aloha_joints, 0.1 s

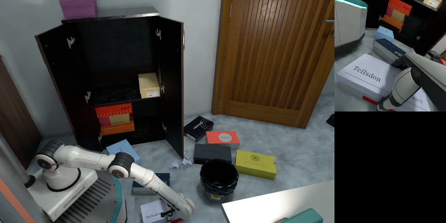R joints 69 87 52 7 91 -158, 346 -443 75, -8 23 -97, 68 72 11, 133, tips 22 -12 175, 30 146 178, 5 139 178, -18 139 173, -39 148 144. Torso joints 25. Base. Camera -240 -872 1315, 70 45 -56, 51 -86 -5
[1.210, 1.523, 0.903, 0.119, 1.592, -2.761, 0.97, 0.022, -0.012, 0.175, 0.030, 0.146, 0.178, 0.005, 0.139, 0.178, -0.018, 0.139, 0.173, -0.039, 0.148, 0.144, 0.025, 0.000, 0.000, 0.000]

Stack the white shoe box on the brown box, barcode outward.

[1.209, 1.497, 0.933, 0.124, 1.582, -2.761, 0.86, 0.019, 0.009, 0.177, 0.029, 0.128, 0.182, 0.006, 0.124, 0.178, -0.018, 0.134, 0.173, -0.039, 0.147, 0.145, 0.025, 0.000, 0.000, 0.000]
